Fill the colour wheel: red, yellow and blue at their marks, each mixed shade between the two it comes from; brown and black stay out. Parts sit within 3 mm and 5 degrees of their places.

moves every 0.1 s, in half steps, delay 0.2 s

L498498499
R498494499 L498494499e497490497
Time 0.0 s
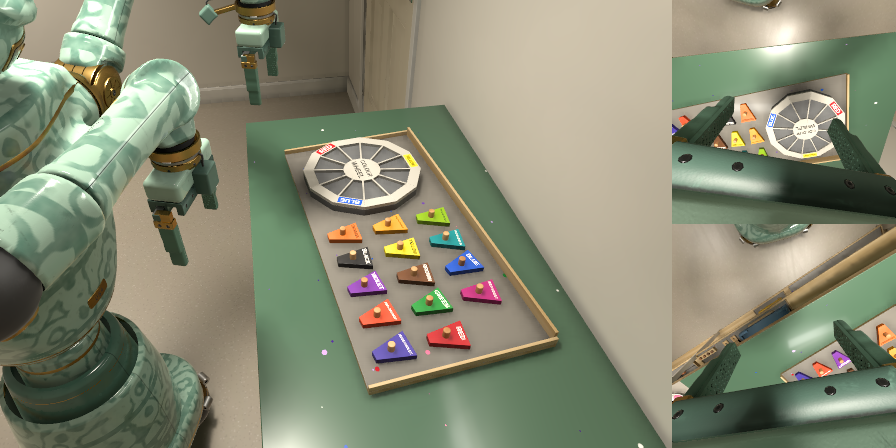C542 R447626383500600499517501598110e427576314 L465615473499600500518500598110e407554515

R496482501e491476502 L498482501e492476491
R496466501501500498500e482458503 L496468501501500498500e490462493
R496454501e480448504 L494454500e490454493
R496446499e479444506 L496446501e492452493
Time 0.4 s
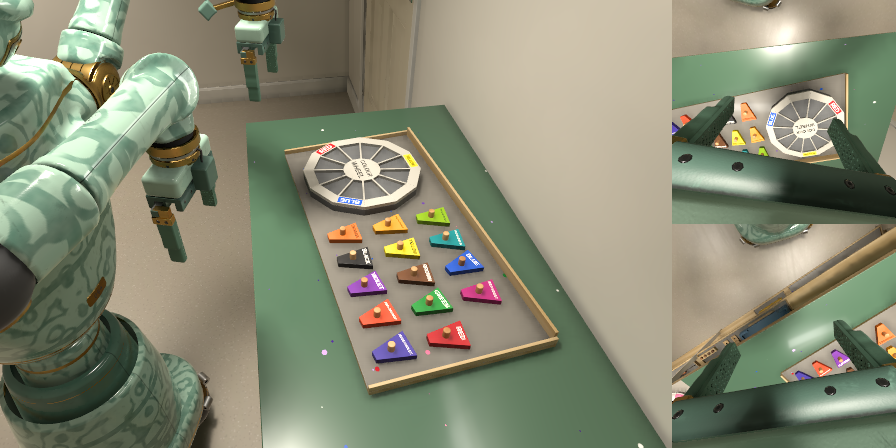C542 R446621383501600499517500598110e425571315 L464609473500600500518500598110e405549514

R498450499e481446507 L498450499e494454492
R500458500e484454506 L500458500e495458494
R500462500e486458506 L500462500e497460497
R500460500e488458507 L500460500e497460497
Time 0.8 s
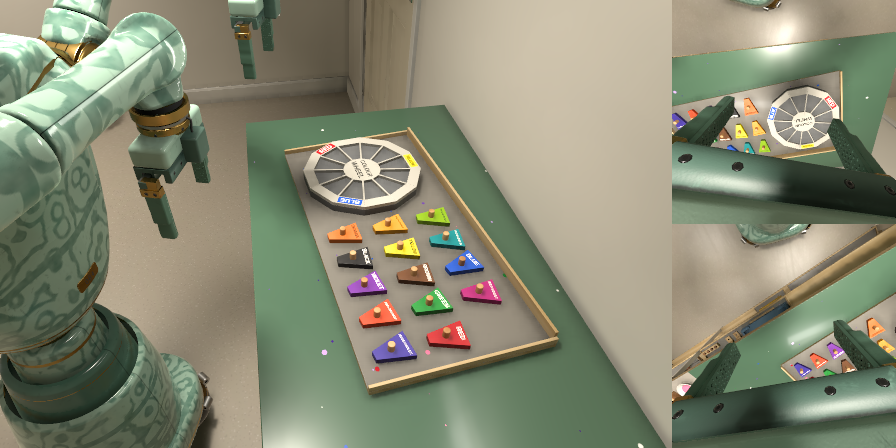C542 R446612383500600499517501598110e421559316 L464600473500600500518500598110e404538513

R500462500e488460505 L500462500e499462498
R500464500e488458505 L500462500e499462498
R500464500e488458505 L500464500e499462498
R500462500e490460505 L500464500e499462498
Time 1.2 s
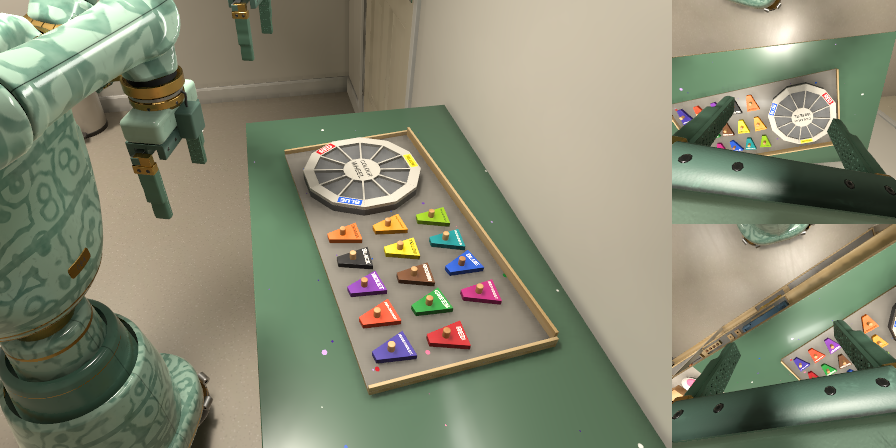C542 R446603383500600500518500598110e418550317 L464591473500600500518500598110e404530512

R501466498e490462505 L500466500e501464498
R501476498e493466504 L502476499e504466499
R500490500500500500500 L502490499499500502500
R500500500
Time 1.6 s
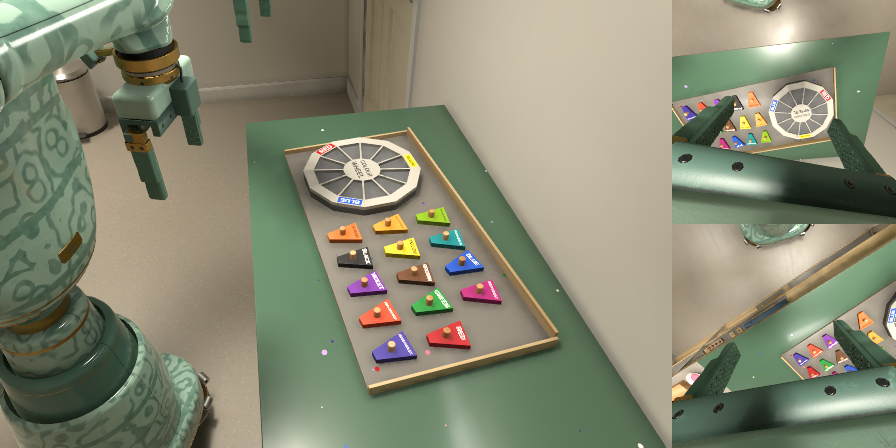C542 R447596383500600500517500598110e416541318 L464585473500600500518500598110e404521511

L500500500
hold
R498496499
hold
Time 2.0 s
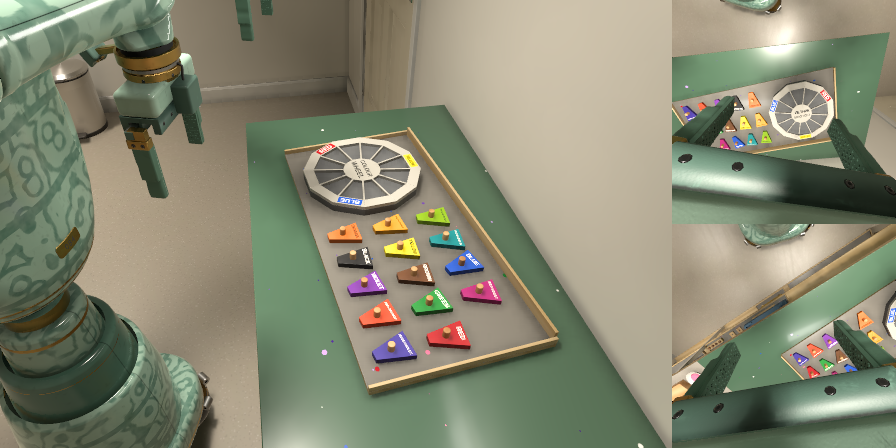C542 R447596383500600499517501598110e416541319 L465585473499600500518500598110e405521511

B501499499
B504499497
B507498494
B509496491
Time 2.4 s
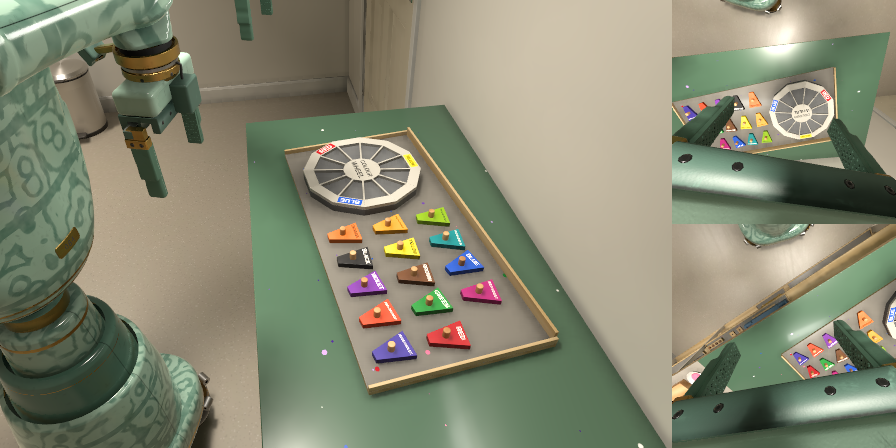C542 R447596382500600499518500598110e416541318 L465584472499600500518500598110e406521510

B512495489
B515494486
B517493484
B519492482
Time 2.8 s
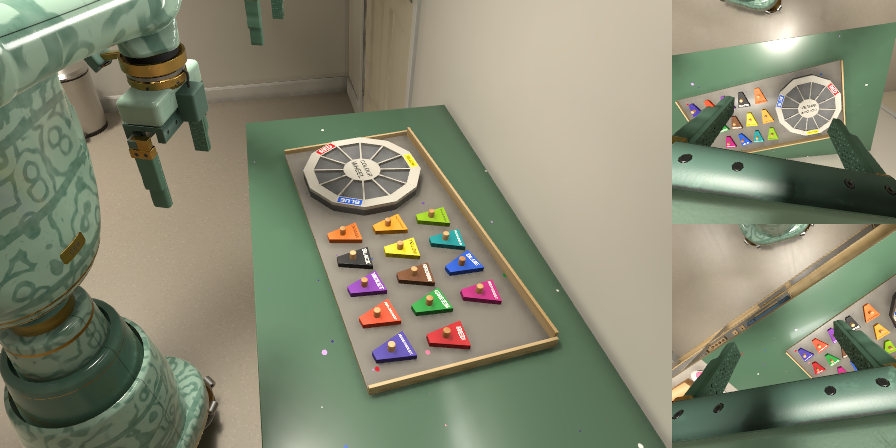C542 R451596376500600499521501598110e418541312 L472584465499600500522500598110e414521505

B521491481
B523491479
B524490477
B525489477
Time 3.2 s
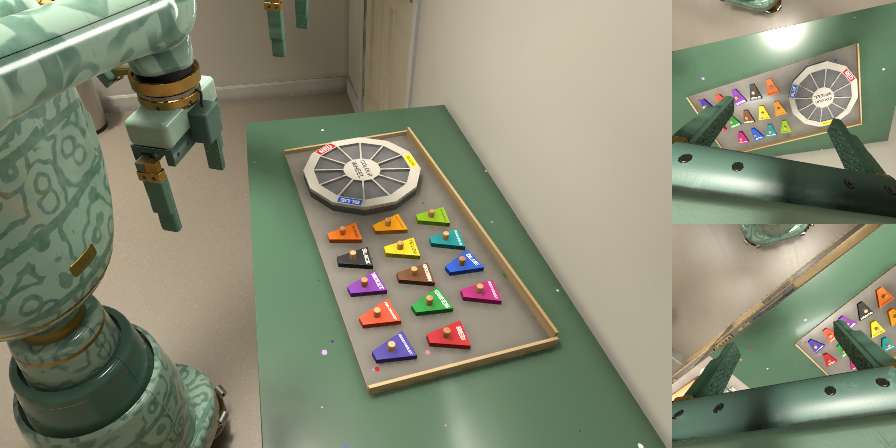C542 R458596362500600499528500596110e420541303 L485585450499600500528500596110e428521496

B526489476
B526489475
B527489475
B527489475
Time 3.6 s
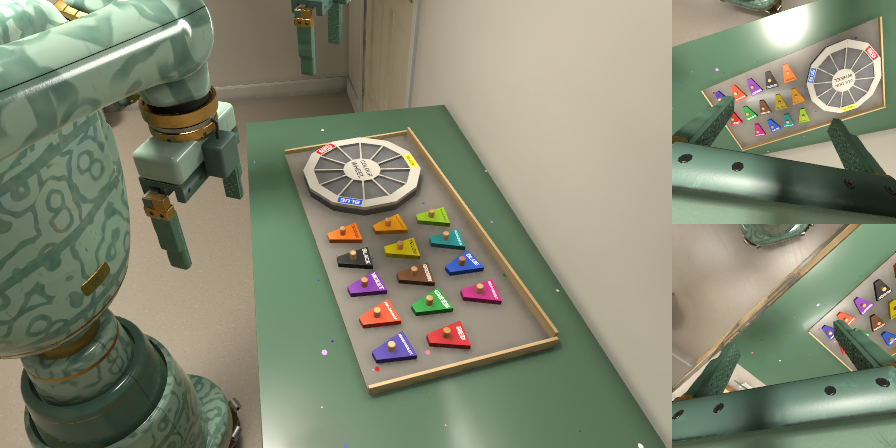C542 R464596349500600499534500594110e422541291 L497585434499600500535500594110e444521483

B526489475
B526489476
B525489477
B523490479
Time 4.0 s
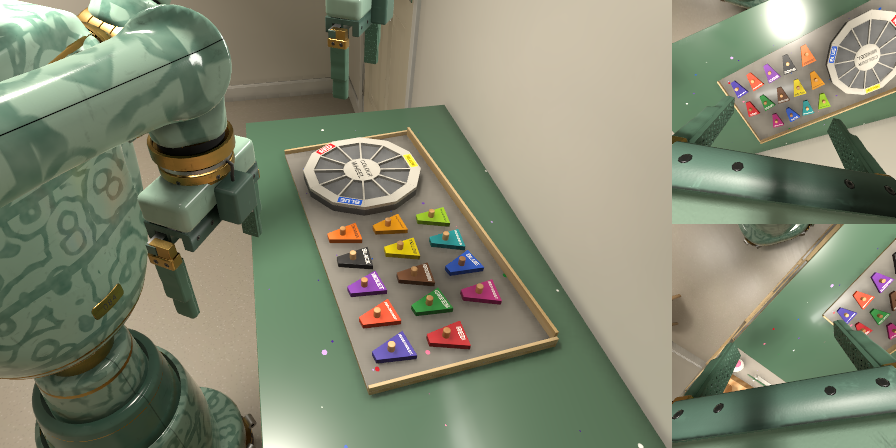C542 R470596333500600499541500591110e424541278 L509585416499600500542500591110e460521468

B522491480
B520492481
B518493483
B516494485
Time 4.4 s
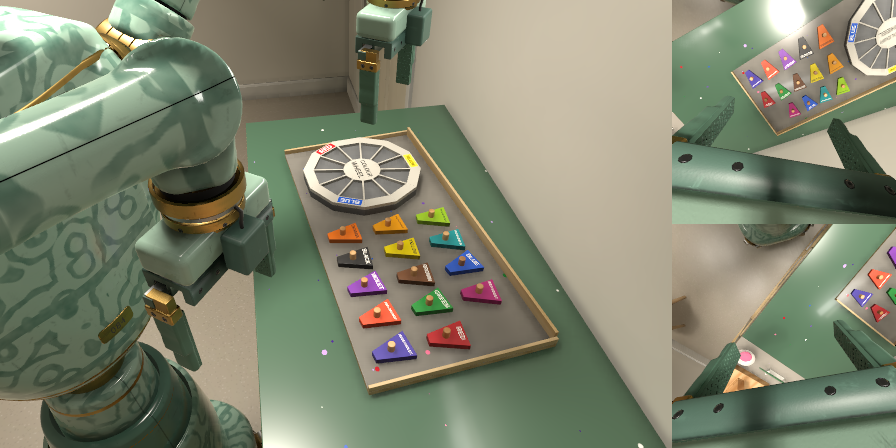C542 R473596320500600499547500588110e424541268 L518585400499600500547500588110e472521455

B513495488
B510496491
B508497493
B505498495
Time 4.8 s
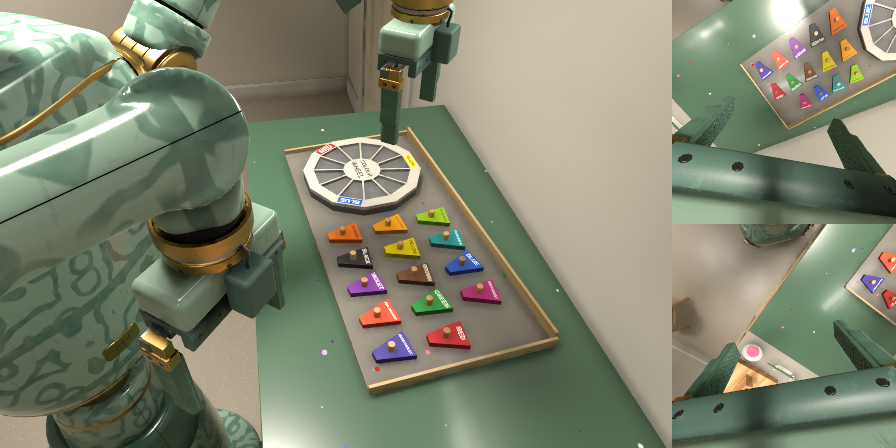C542 R475596311500600500550500586110e424541262 L523585389499600500551500586110e479521447

hold
hold
hold
E507500
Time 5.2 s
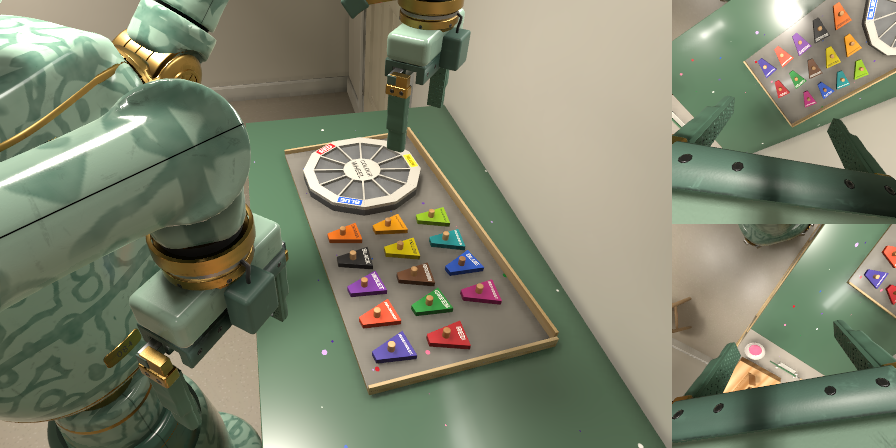C542 R476596310500600499551500586110e424541260 L524585388499600500551500586110e481521445

E529501
E561503
E593504
E614505
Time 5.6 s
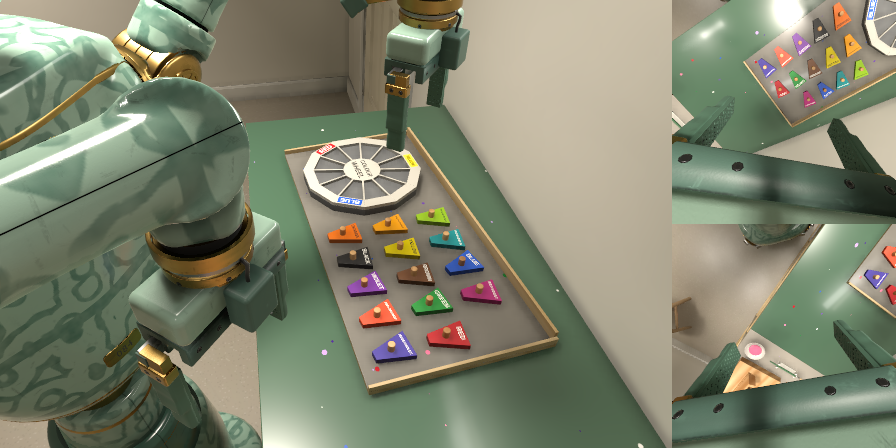C542 R476596310500600499551500586110e424541260 L524585388499600500551500586110e481521445

E617505
E603504
E573503
hold
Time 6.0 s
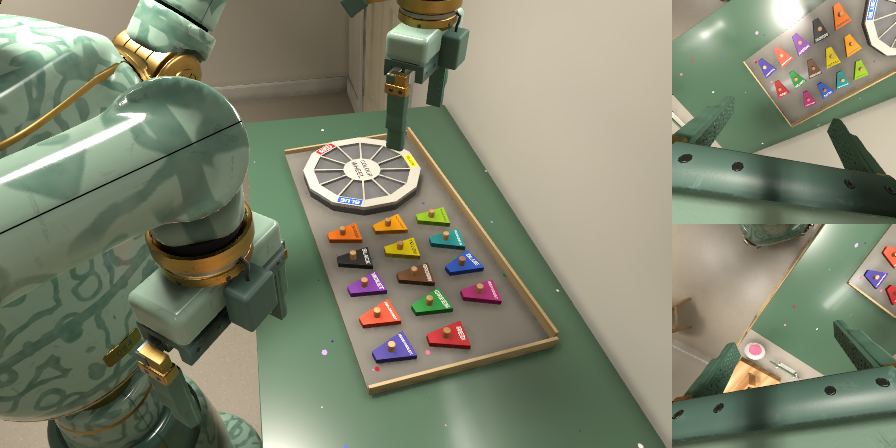C542 R476596310500600499551500586110e424541261 L524585388499600500551500586110e481521445

hold
hold
hold
hold
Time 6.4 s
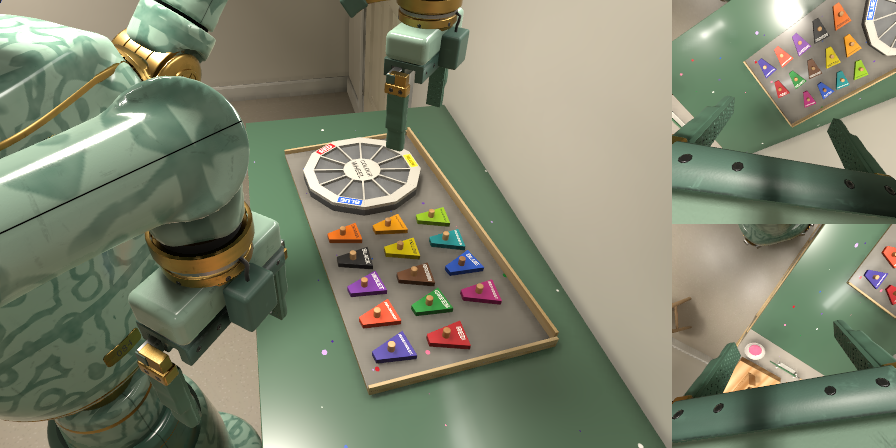C542 R476596310500600499551500586110e424541261 L524585388499600500551500586110e481521445

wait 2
L500500503
L505500509
L512502524500502497500
L519506540499506494500
L529510558499508494500
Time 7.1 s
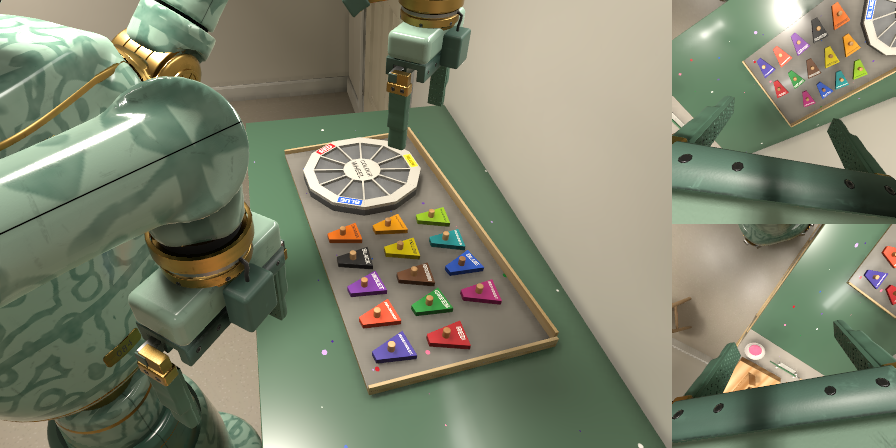C542 R476596310500600499551500586110e424541261 L525585390500600500552500585110e481522447

L533516571499508494500
L536528581499510494500
L537538589501514493500
L535552595501516493500
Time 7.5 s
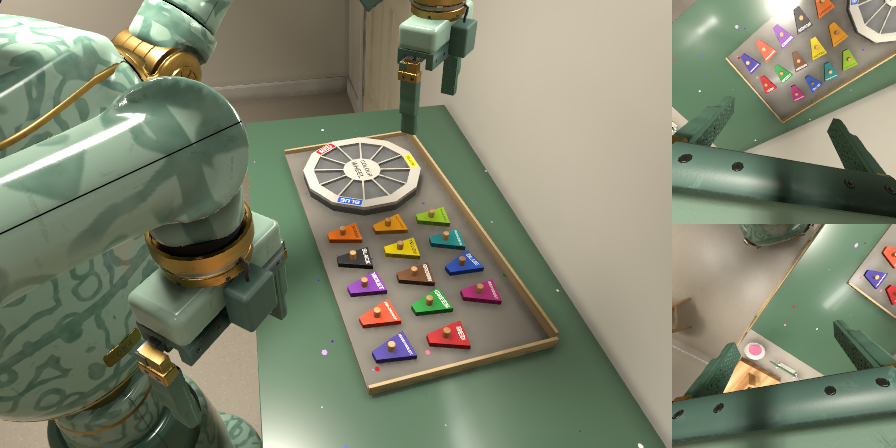C542 R475596310500600500551500586110e424541260 L533589405504600498558499582110e481531458

L531566590501520496500
L527580582501522498500
L524590570502524501500e506612545
L521600552500526503500e511624531
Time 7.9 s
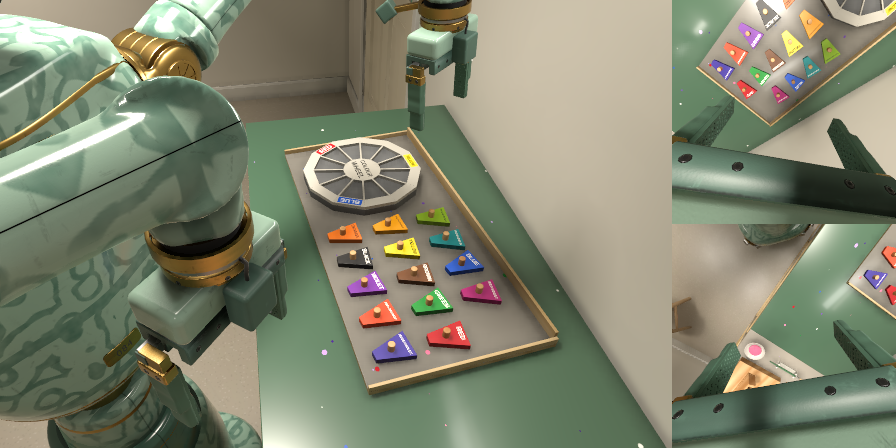C542 R475596310500600499551500586110e424541260 L540603424507600496569498572110e480550472

L515610532499530504500e512630517
L511614509499534504500e516628499
L509614482499536504500e524626478
L506612459499540507500e527624462
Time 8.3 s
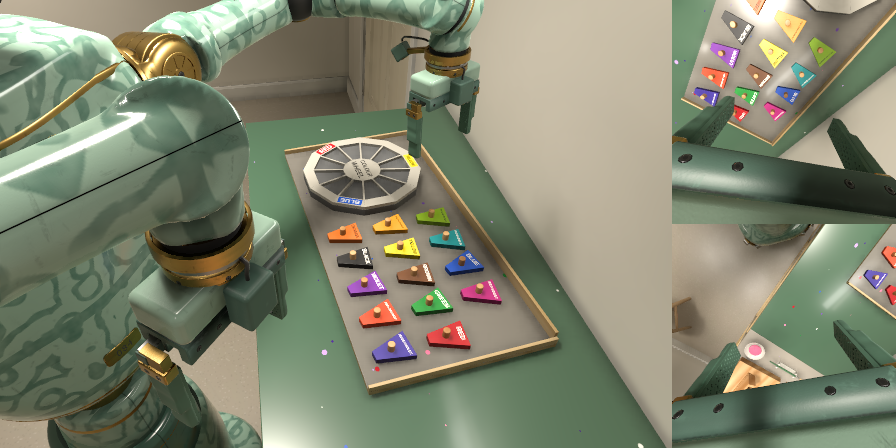C542 R476596310500600499551500586110e424541261 L544626431503600493584501554110e483578476

L506604437501544506500e530614445
L503594418500546503500e530604432
L501578404502548501500e529592424
L500564396503548500500e529578416
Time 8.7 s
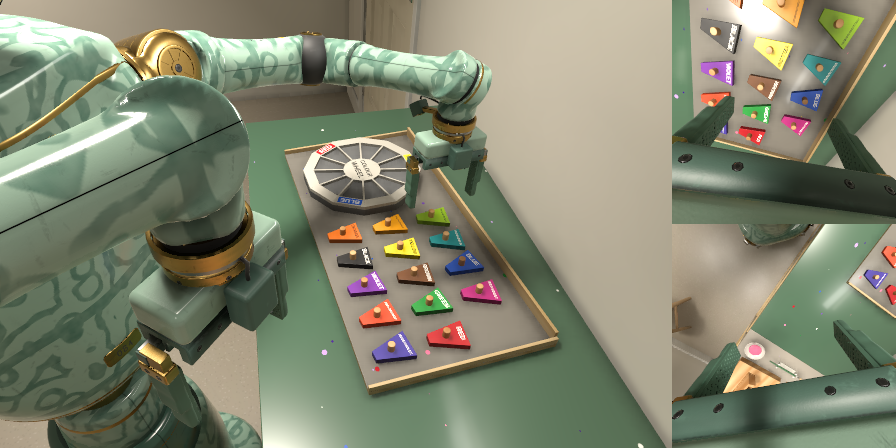C542 R476596310500600499551501586110e424541261 L546649418496600493597505524110e489603465

L500548396502546497500e525562416
L497536396504544495500e519550416
L497524406504540495500e517538422
L497514416502534494500e514528433
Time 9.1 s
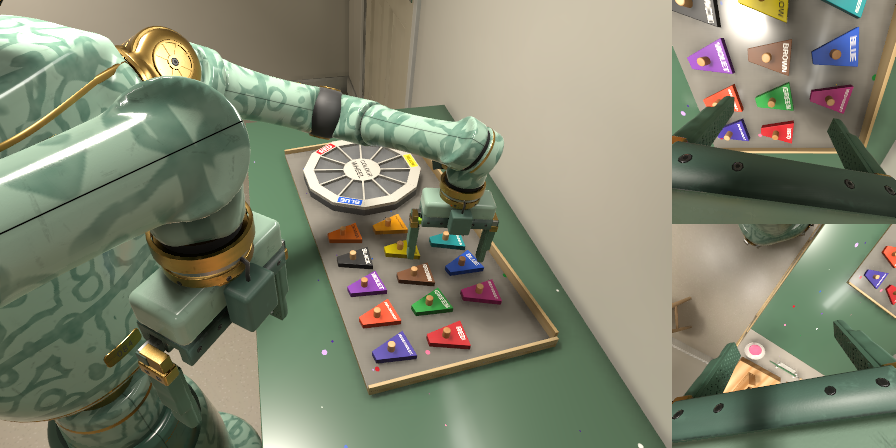C542 R476596310500600499551501586110e424541261 L545660395495600497599504489110e495617446

L494506429502528494500e510520445
L495502445502522494500e507514455
L497500462501516496500
L498500480501508498500
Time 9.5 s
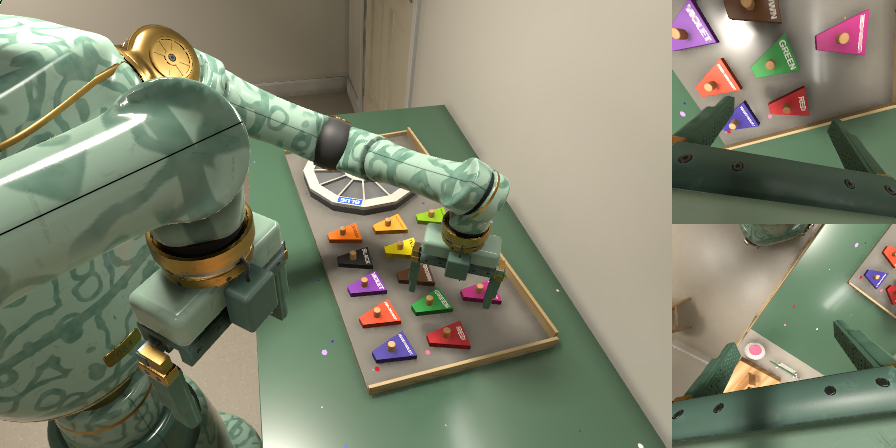C542 R476596310500600499551501586110e424541261 L545662379499600500594501467110e498622433

hold
hold
L498504499498500499460
L498538499498502499460
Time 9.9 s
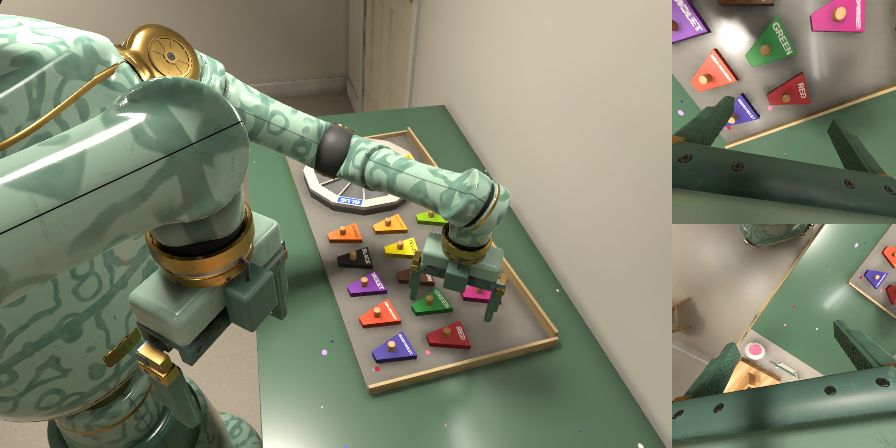C542 R476596310500600499551501586110e424541261 L544663377500600500593500463110e498623431

L498568499500502500460
L499552502500500500460
L499518502
hold
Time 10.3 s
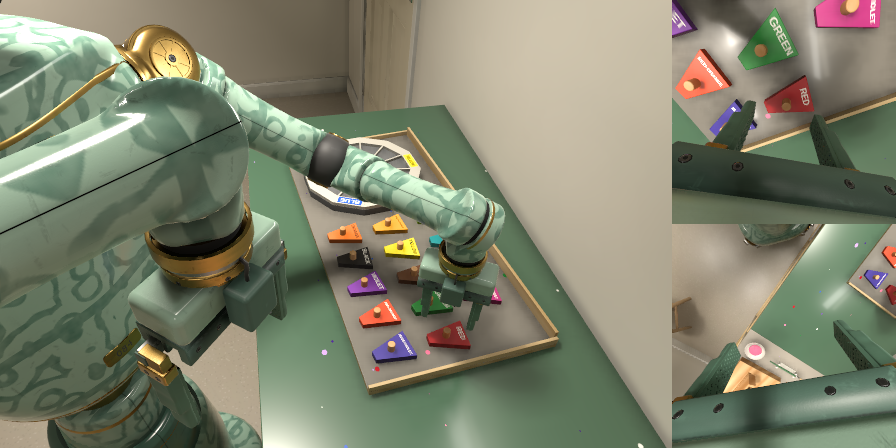C542 R476596310500600499551500586110e424541261 L544673376500600500593500463035e495627429

hold
hold
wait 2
L502518497
L505534494
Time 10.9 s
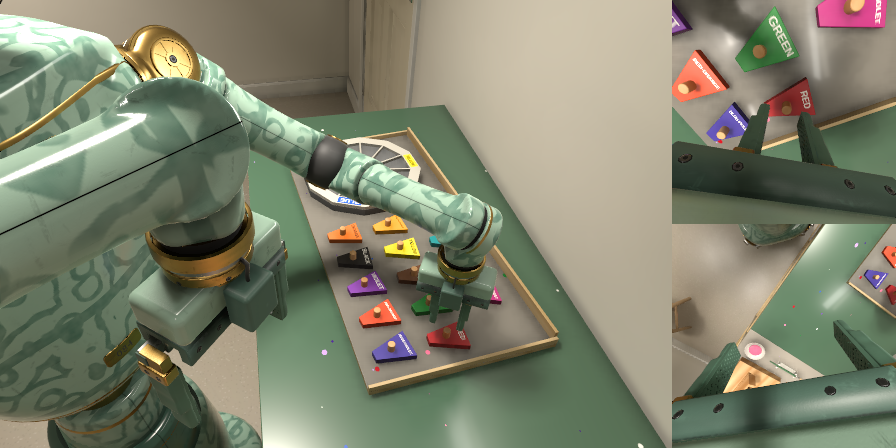C542 R476596310500600499551500586110e424541261 L544673377500600500593500463034e495627429

L502534494
L498526499
L499516502
L500508500500500500466
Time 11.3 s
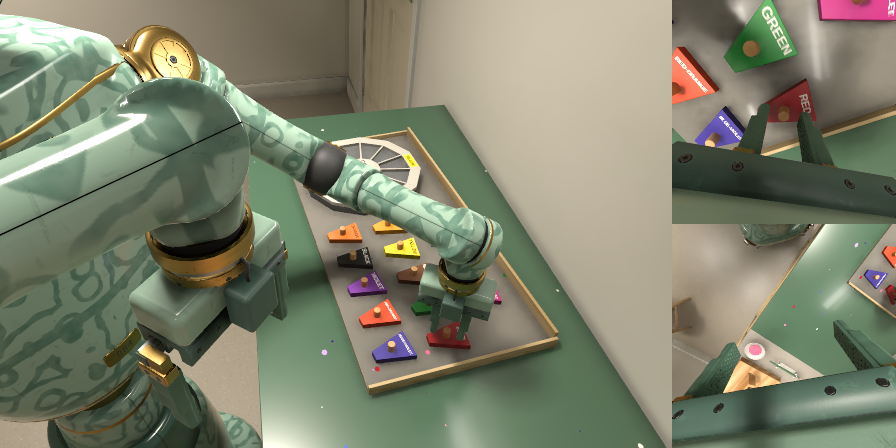C542 R476596310500600499551500586110e424541261 L545680376500600500593500463034e493629427

hold
hold
hold
L499494502
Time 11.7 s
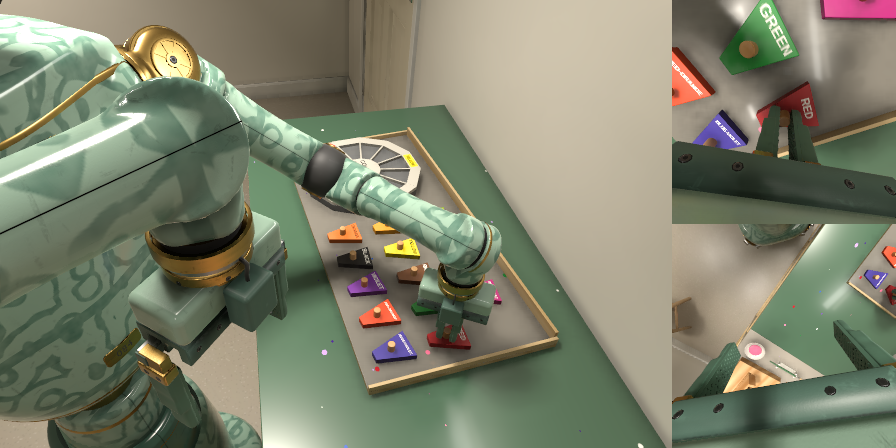C542 R476596310500600499551500586110e424541261 L545681375500600500593500463012e493630426

L499474502
L499452502e506490505
L496446512500494500500
L490452525500486500500
L483462548500476500500
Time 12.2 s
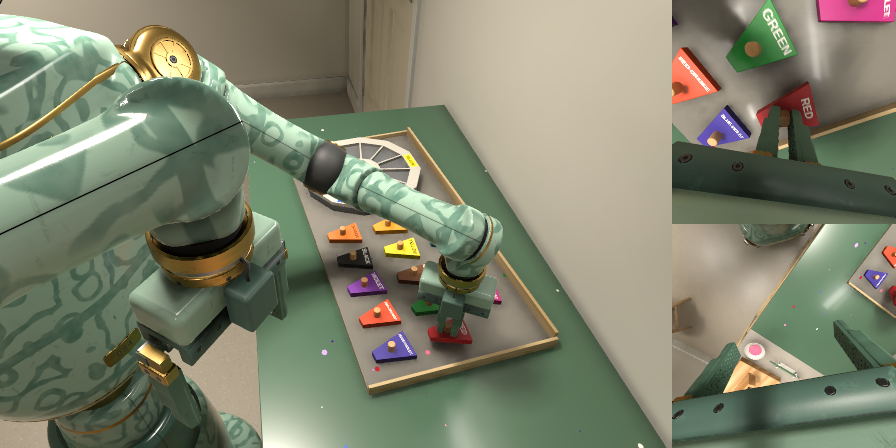C542 R476596310500600499551500586110e424541261 L545673377501600499593499464012e494628429

L477470568502468501500
L472480585500460503500
L467490598499452502500
L465496604500450500500e455468600
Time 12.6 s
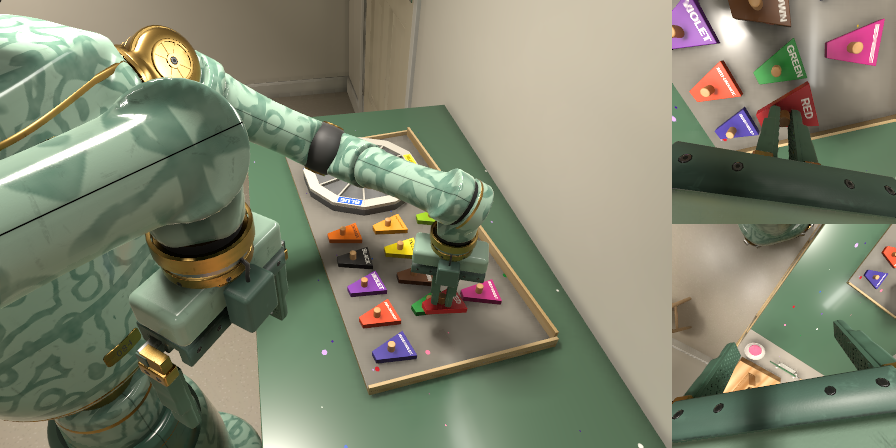C542 R476596310500600500551500586110e424541261 L541666388501600500598499483012e492623444

L463498606502450501500e452460594
L463500606502448501500e450448590
L465498604500448500500e447438585
L465498600500450500500e445440574
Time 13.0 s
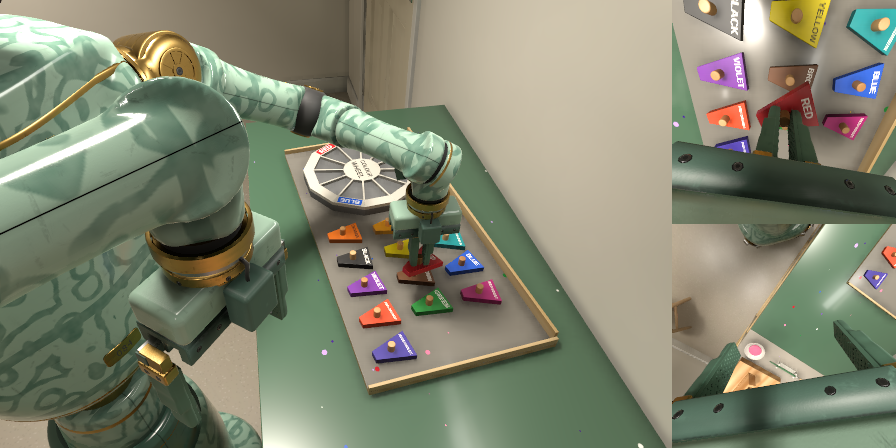C542 R476596310500600500551500586110e424541260 L533666413501600500597499525012e482614465

L465498597502454501500e442456559
L465500597500454503500e428488543
L466500603502450501500e417512532
L462500607503448500500
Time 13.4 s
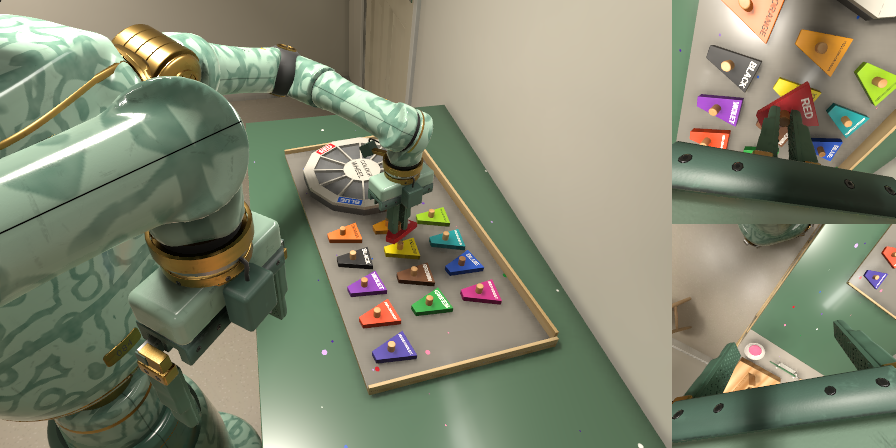C542 R475596310500600500551500586110e424541260 L526666432501600499584500554012e467606479

L461500609502448501500
L463500606502450501500
L462500605502450501500
L462500605502448501500
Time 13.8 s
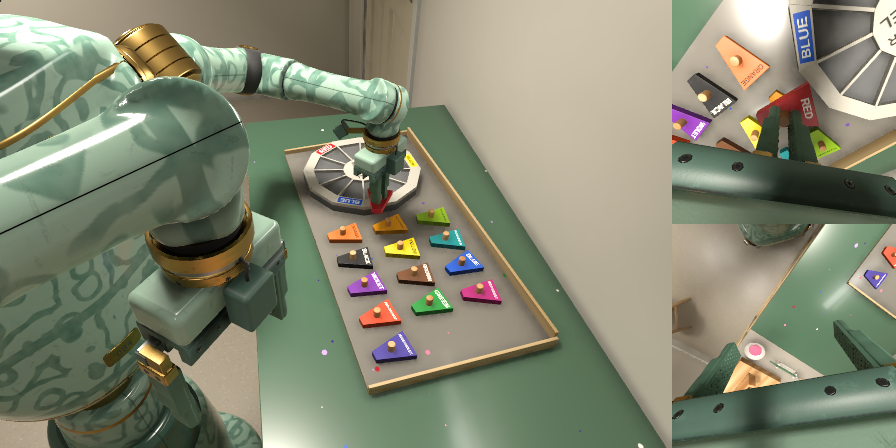C542 R475596310500600500551500586110e424541260 L519666455501600499557500582012e449610483

L462500605503450500500
L462500607503450500500e454510497
L462500605502450501500
L464500599502450501500
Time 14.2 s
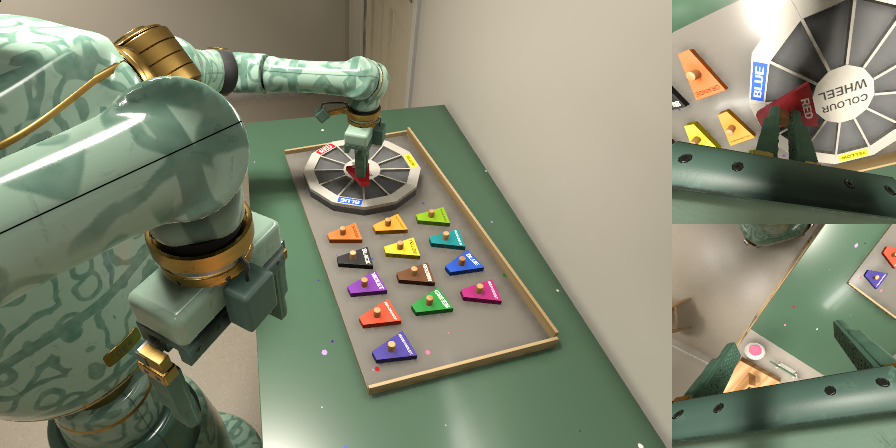C542 R475596310500600500551500586110e424541260 L510665480501600500518500598012e438611483

L466502593503454500500
L471508576503462500500
L476516560502472501500
L484522541500480500500
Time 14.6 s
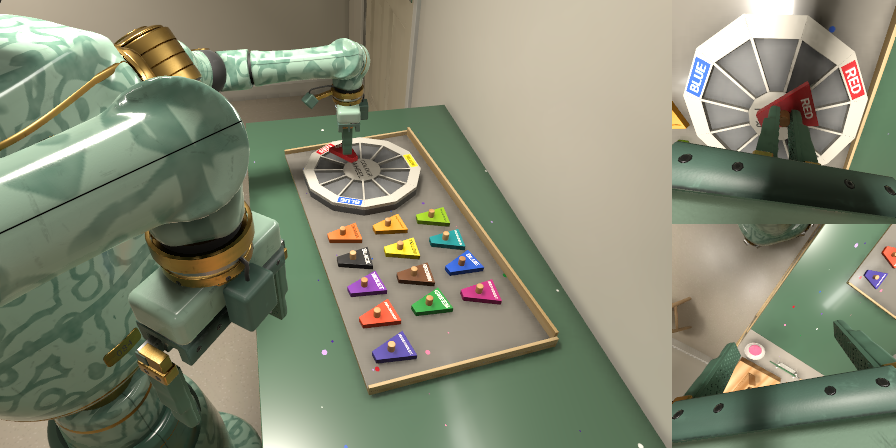C542 R475596310500600499551500586110e424541261 L504666498500600500488500599012e433611483

L490524523500488500500
L495516509
hold
hold
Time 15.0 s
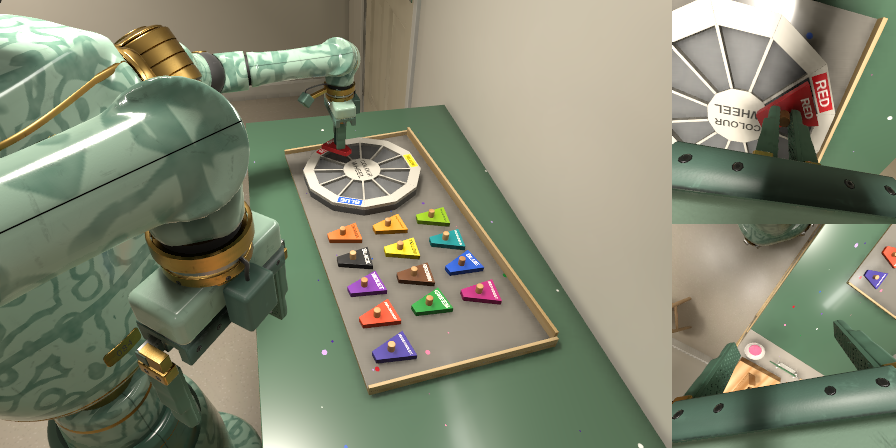C542 R475596310500600499551500586110e424541261 L502671506500600500475500597012e433613483

hold
hold
L499506504
L499514507
L499514504
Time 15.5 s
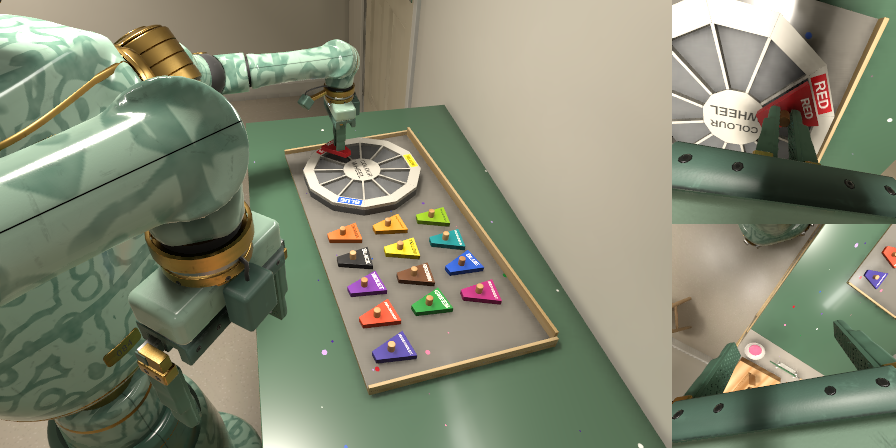C542 R475596310500600499551500586110e424541261 L502671506500600500475500597012e433613483

L499512502
L498512499
L500514500
L500514500
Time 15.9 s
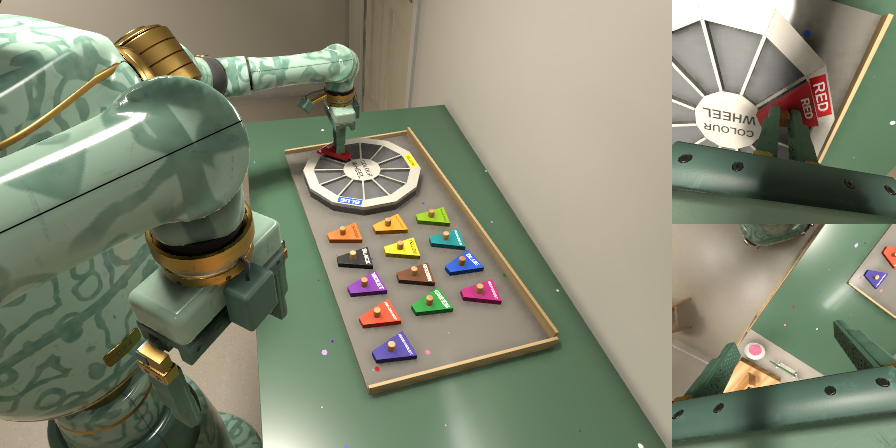C542 R475596310500600499551500586110e424541261 L502675507500600500475500597012e434614482

L500510500e501512493
L498506499
hold
hold
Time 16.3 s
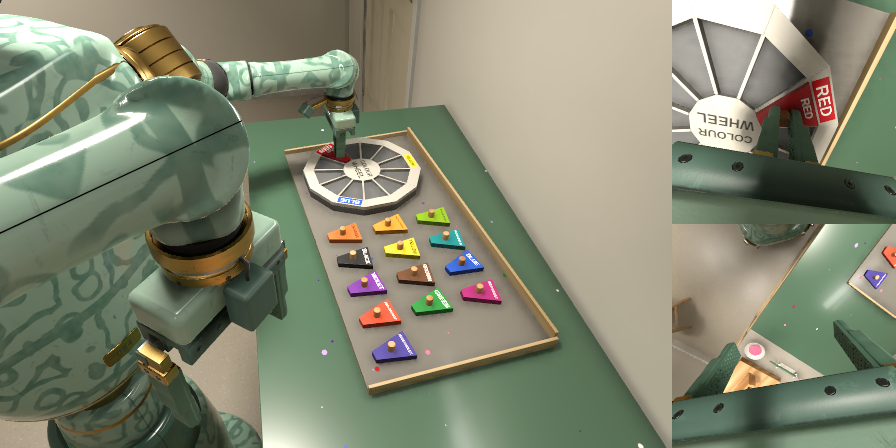C542 R475596310500600499551501586110e424541261 L502677507500600500475500597012e434616481

L499500502500500500523
hold
L500498500
hold
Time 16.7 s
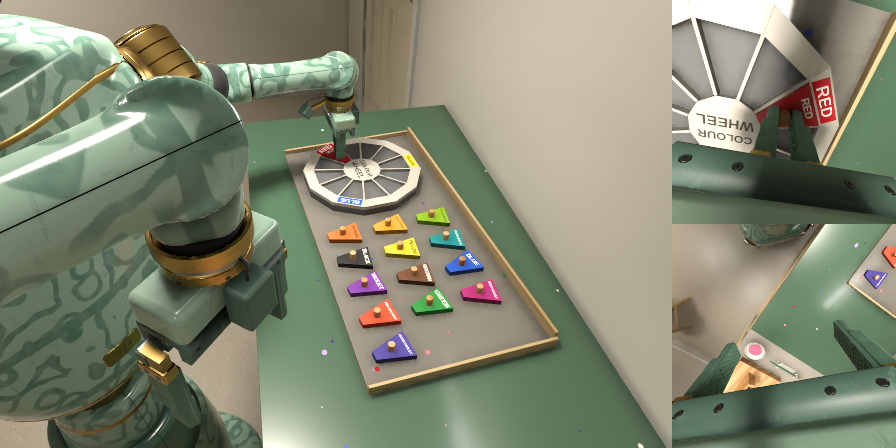C542 R475596310500600499551500586110e424541261 L502677507500600500475500597035e434616481

L500496500
L498480499
L500464497
L504468488500506500500
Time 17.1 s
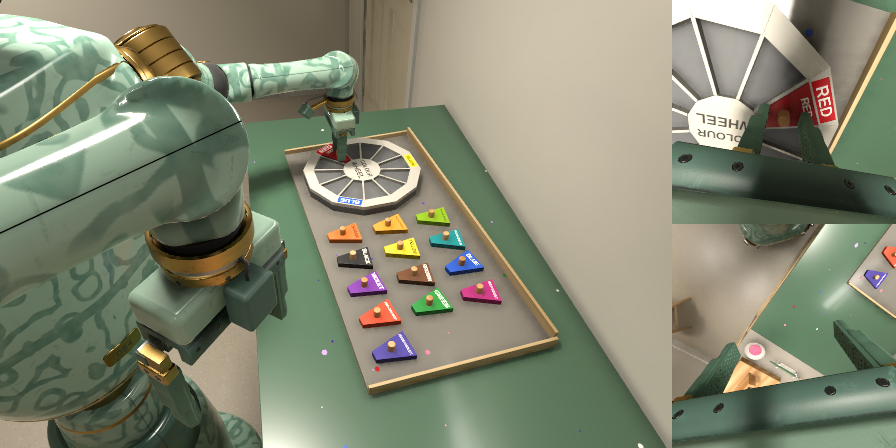C542 R476596310500600499551501586110e424541261 L502676507500600500475500597035e434615481

L510482477500512500500
L518490458500518500500
L525492438500526500500
L530494422500534500500
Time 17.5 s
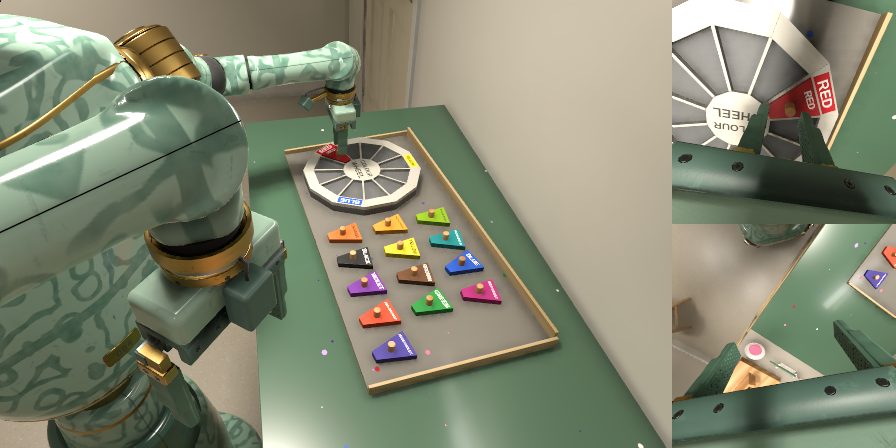C542 R475596310500600499551501586110e424541261 L504671501500600501484500599035e434613482

L535498413499538502500
L537498407499540502500e530504498
L537500407498540499500
L537500407498540499500
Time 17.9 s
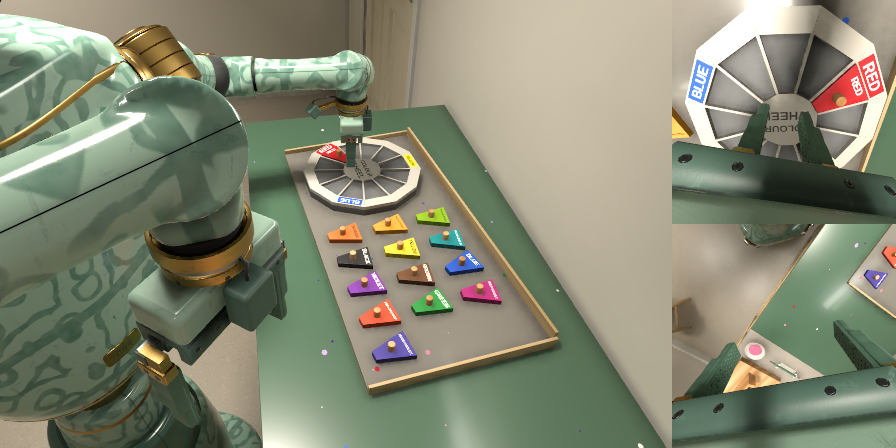C542 R475596310500600499551501586110e424541261 L510670485500600501508499600035e438613482

L537500407497540500500
L537498407497540500500
L537498407500542500500
L537498407500542500500e564494489
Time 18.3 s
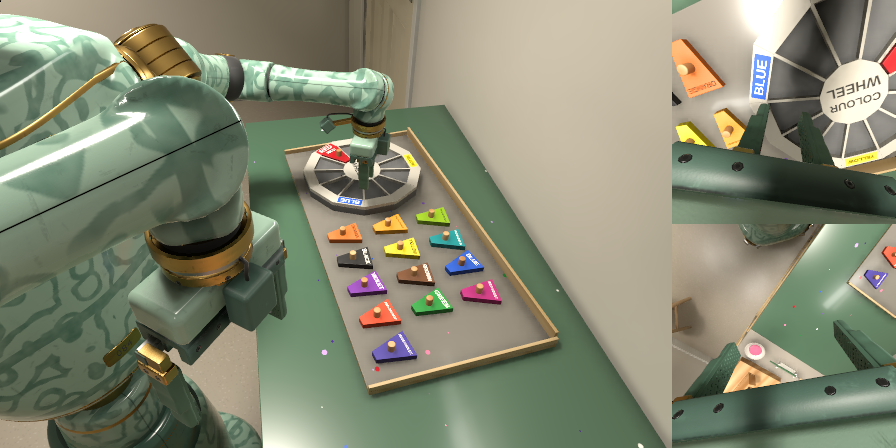C542 R475596310500600499551501586110e424541261 L519670462500600500541500591035e449612482

L538500408498540499500
L536502411497538500500
L533504419497534500500
L528508435498528499500e548504474
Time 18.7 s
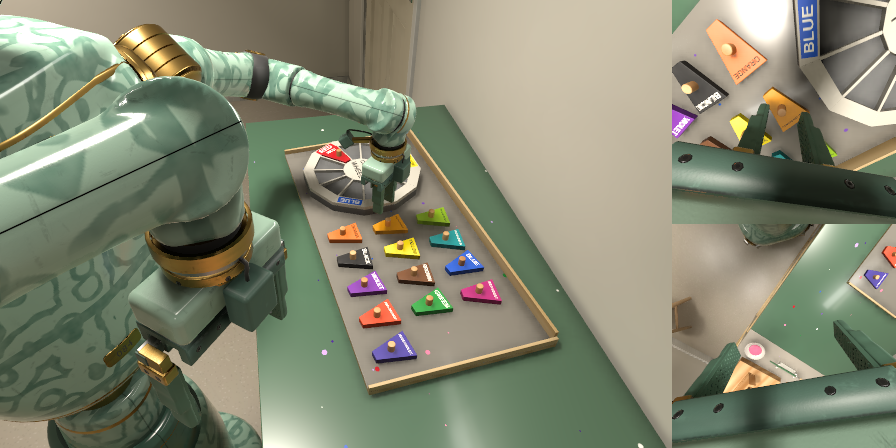C542 R476596310500600499551501586110e424541261 L525670444500600501565499576035e465609479

L521512450498522499500
L513514467498514499500
L508514481498508499500
L505508491
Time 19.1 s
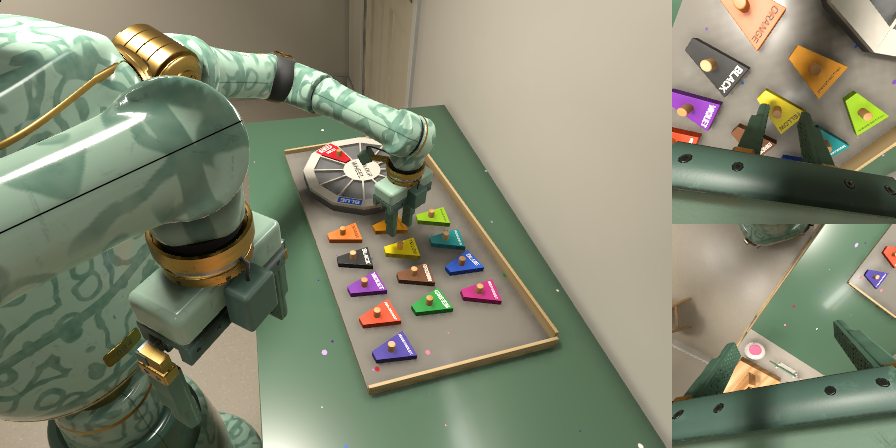C542 R475596310500600499551501586110e424541261 L531672431500600501578500562035e473611473

hold
hold
L497516500
L494530501
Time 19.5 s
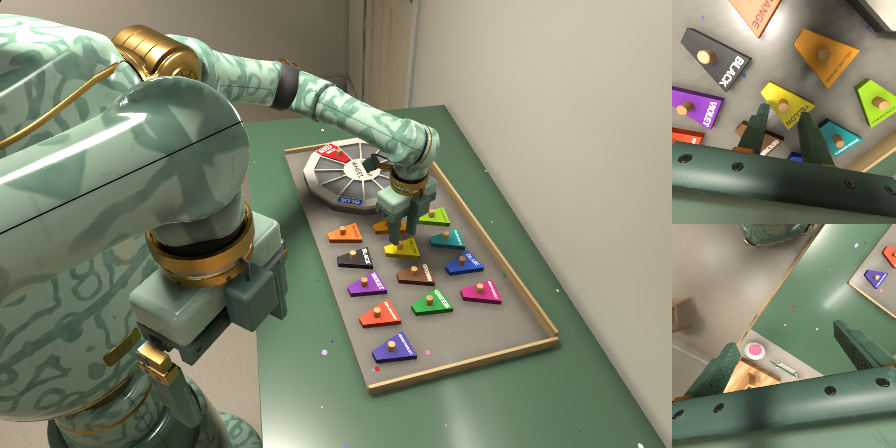C542 R475596310500600499551501586110e424541261 L531674429500600501580499560035e473612472

L496530502
L499524502
L498514499
L500506500
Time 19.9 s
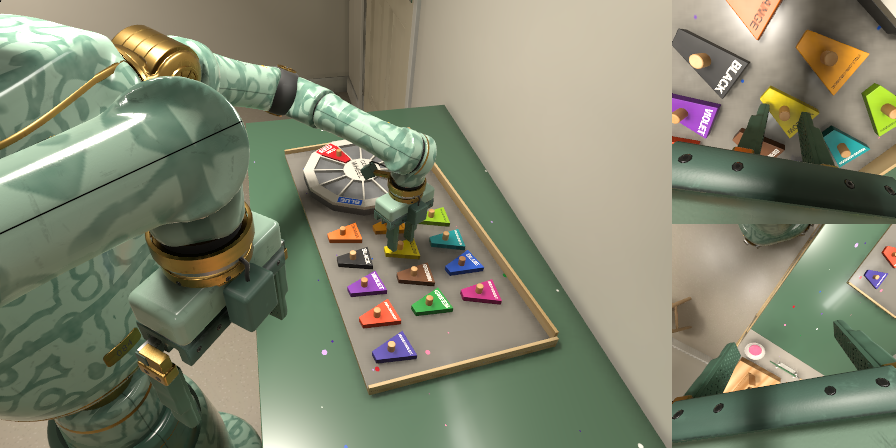C542 R476596310500600499551500586110e424541261 L531680429500600500580500560035e472616471

hold
hold
L497500500500500500466
hold
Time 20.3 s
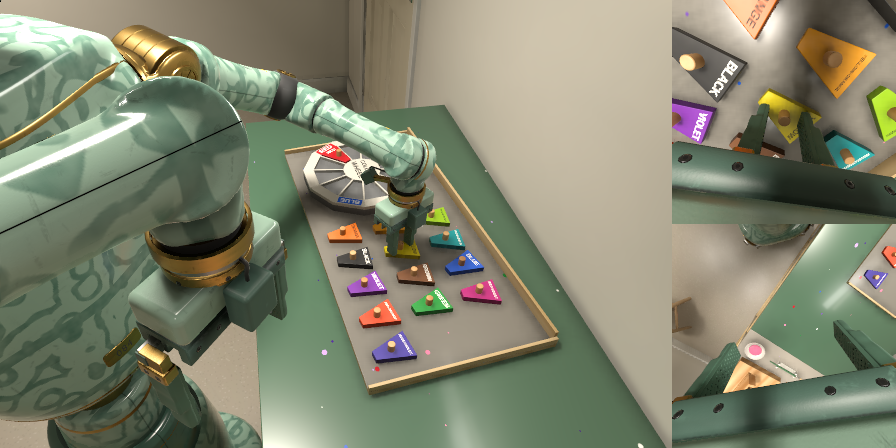C542 R476596310500600499551500586110e424541261 L531681429500600500580500560035e472617471

L500498500
hold
L500494500
L500474500
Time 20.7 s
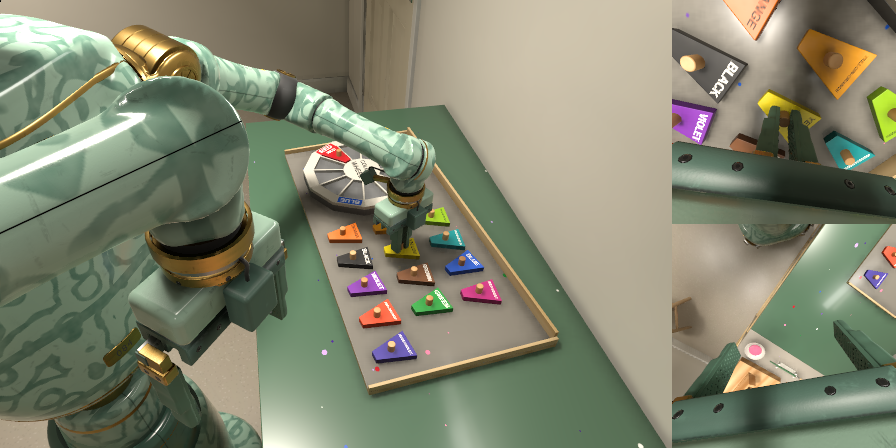C542 R475596310500600499551500586110e424541261 L531681429500600500580500560012e472617471

L499452502
L497448513e501466521
L498454529499498502500e493470522
L501466551499496502500
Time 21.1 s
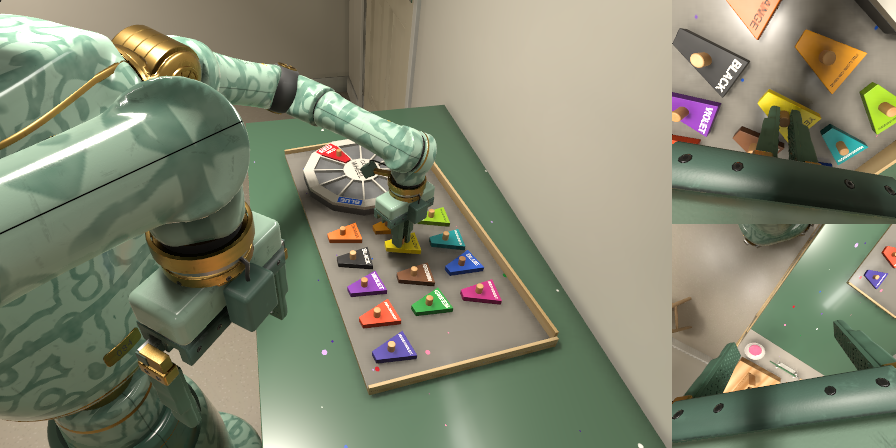C542 R476596310500600499551500586110e424541261 L531674430501600501580499560012e473611474

L499474573500496500500
L497484592500496500500
L496492606502494501500
L496496613502494501500
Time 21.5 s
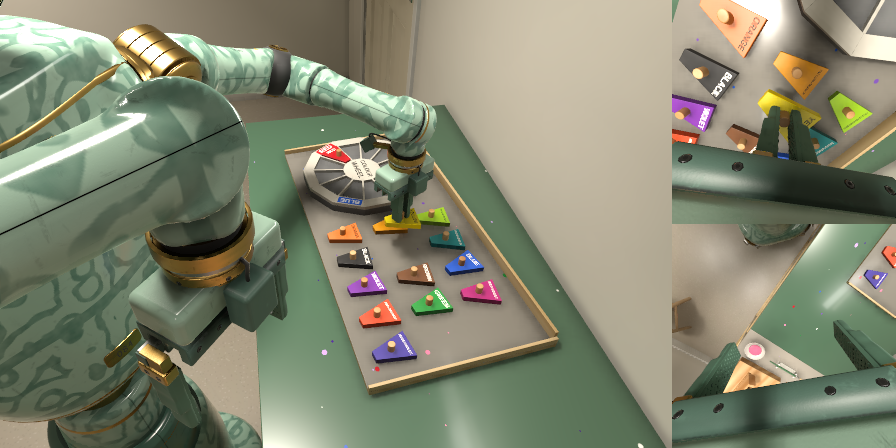C542 R475596310500600499551500586110e424541261 L531667446501600499578500562012e466607479

L496500613503494500500e465518503
L496502613503494500500e474516500
L497500612503492500500e487510500
L496500606502494501500
